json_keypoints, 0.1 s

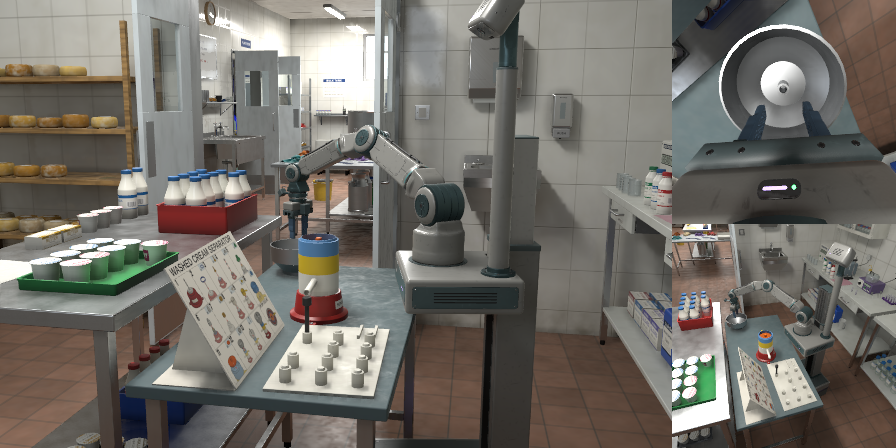R 491 -515 142, 0 0 -100, -62 -78 0, 52. Base. Camera 325 1827 609, 1 -98 -18, -100 -1 0
{"arm": {"points": [491.8, -515.4, 261.7, 514.1, -487.2, 141.6, 468.9, -543.8, 141.8]}, "base": [0.0, 0.0, 0.000]}

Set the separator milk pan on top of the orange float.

{"arm": {"points": [493.2, -514.7, 233.2, 515.5, -486.4, 113.1, 470.3, -543.0, 113.2]}}
